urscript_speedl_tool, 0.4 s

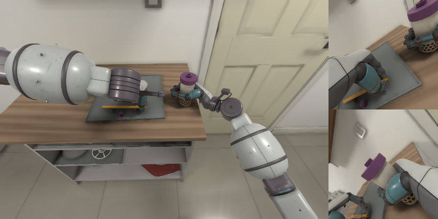R 45 426 517, -99 12 -1, -1 1 100, 0, tips 30 49 148, 30 67 150, 6 58 148. L -95 449 457, -1 100 10, 6 10 -99, 5, tips 21 -44 152, 29 -69 155, 6 -71 154. Camera 484, 0 72 69, 100 0 0

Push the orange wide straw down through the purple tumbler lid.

speedl(in_tool([0.000, 0.000, 0.000, 0.00, 0.00, 0.00]), a=5) # right
rq_move(255) # right
set_thumb([0.000, 0.000, 0.000]) # right
set_index([0.000, 0.000, 0.000]) # right
set_middle([0.000, 0.000, 0.000]) # right
speedl(in_tool([0.017, -0.016, -0.136, -0.05, 0.11, 0.03]), a=5) # left
rq_move(255) # left
set_thumb([0.000, 0.000, 0.000]) # left
set_index([0.000, 0.000, 0.000]) # left
set_middle([0.000, 0.000, 0.000]) # left
